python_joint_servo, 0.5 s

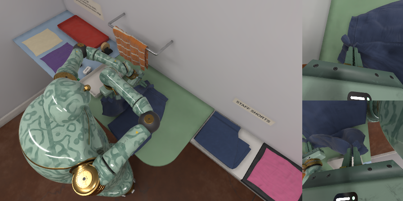R joints 104 -15 -82 96 131 -104 34, 268 174 262, -8 15 -99, -94 -34 3, 7. L joints 66 68 -77 117 71 -57 1, 505 266 103, 51 -28 -82, -84 -39 -38, 3. Torso joints 319. Base. Camera 243 -416 1129, 21 46 -86, 91 -42 -1
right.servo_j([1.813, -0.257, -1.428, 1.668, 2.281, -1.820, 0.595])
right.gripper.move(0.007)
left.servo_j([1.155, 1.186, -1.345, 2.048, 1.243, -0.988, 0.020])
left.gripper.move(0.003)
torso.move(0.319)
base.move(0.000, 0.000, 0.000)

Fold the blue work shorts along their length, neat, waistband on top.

right.servo_j([1.825, -0.182, -1.452, 1.770, 2.293, -1.825, 0.614])
right.gripper.move(0.005)
left.servo_j([1.178, 1.131, -1.347, 2.026, 1.290, -1.054, 0.077])
left.gripper.move(0.005)
